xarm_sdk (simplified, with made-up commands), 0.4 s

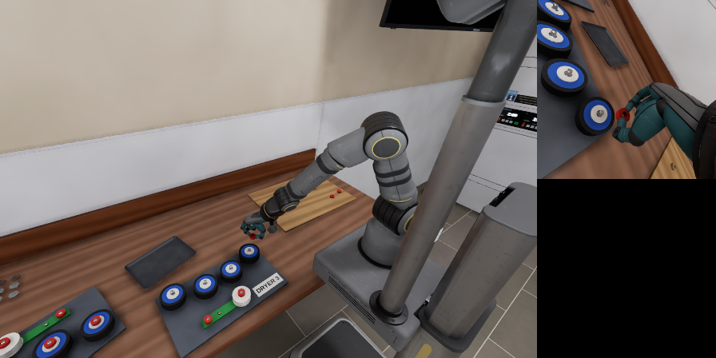R 362 291 921, 0 0 -100, 87 50 0, 9, tips 15 24 90, 15 52 91, 6 38 53. Base. Camera -183 633 1540, 69 -51 -51, -58 -81 3
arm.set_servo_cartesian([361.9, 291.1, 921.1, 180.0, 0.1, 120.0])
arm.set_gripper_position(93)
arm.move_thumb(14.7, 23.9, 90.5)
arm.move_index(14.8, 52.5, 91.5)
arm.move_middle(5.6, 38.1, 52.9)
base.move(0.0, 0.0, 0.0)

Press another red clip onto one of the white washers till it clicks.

arm.set_servo_cartesian([354.0, 310.3, 898.9, 180.0, 0.2, 120.9])
arm.set_gripper_position(0)
arm.move_thumb(14.7, 28.4, 88.3)
arm.move_index(15.9, 46.3, 88.5)
arm.move_middle(5.6, 38.2, 52.8)
base.move(-0.1, 0.0, 0.0)
